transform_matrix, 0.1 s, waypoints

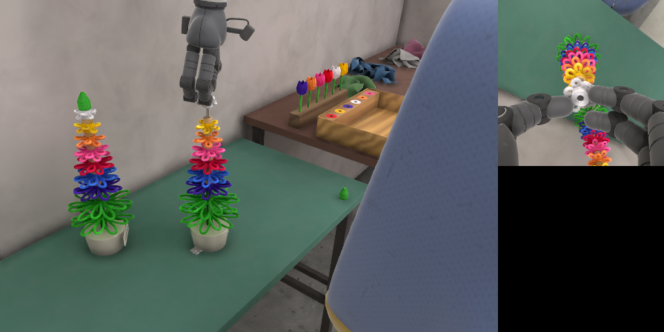R 578 96 361, 4 8 -100, -65 76 4, 13, tips 0 -20 159, 15 17 161, -15 15 159. Camera -119 553 674, 67 -56 -49, -63 -78 3
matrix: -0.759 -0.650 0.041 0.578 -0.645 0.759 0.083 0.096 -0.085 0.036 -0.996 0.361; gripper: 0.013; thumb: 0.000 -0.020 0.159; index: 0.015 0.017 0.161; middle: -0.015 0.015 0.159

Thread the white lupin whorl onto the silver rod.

matrix: -0.788 -0.614 0.044 0.579 -0.610 0.788 0.082 0.094 -0.085 0.038 -0.996 0.346; gripper: 0.009; thumb: 0.000 -0.018 0.158; index: 0.015 0.013 0.160; middle: -0.015 0.014 0.159
